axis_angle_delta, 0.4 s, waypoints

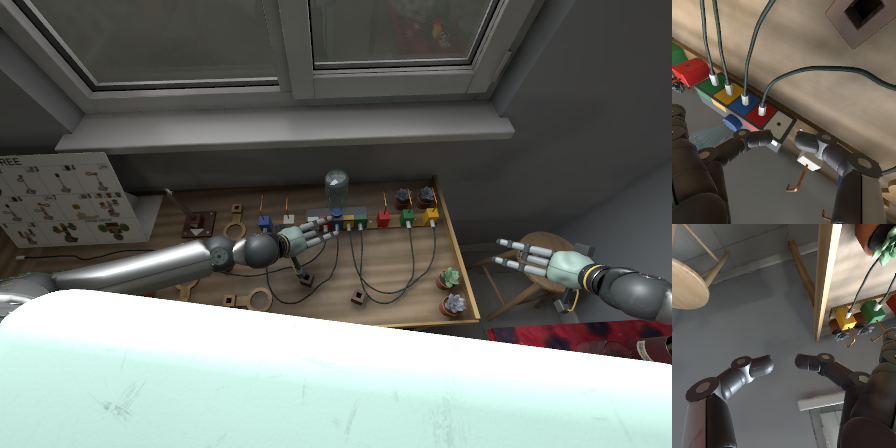R 429 -463 937, 62 12 -77, -3 99 13, 21, tips 0 -20 129, 23 102 129, 0 19 130, -23 103 129. L 445 138 850, 55 -26 -80, -29 83 -47, 22, tips 0 20 129, 23 -102 129, 0 -19 131, -23 -102 129. Base. Camera 117 7 1556, 48 6 -87, 12 -99 0

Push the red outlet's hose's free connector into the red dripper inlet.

right position: 0.0 0.0 0.0; thumb: 0.0 0.0 0.0; index: 0.0 0.0 0.0; middle: 0.0 0.0 0.0; ring: 0.0 0.0 0.0
left position: -5.1 13.2 -0.3; rotation: 0.18 0.27 0.95 26.9; gripper: 2.2; thumb: 0.0 0.0 0.0; index: 0.0 0.0 0.0; middle: 0.0 0.0 0.0; ring: 0.0 0.1 0.1
base: 0.0 0.0 0.0
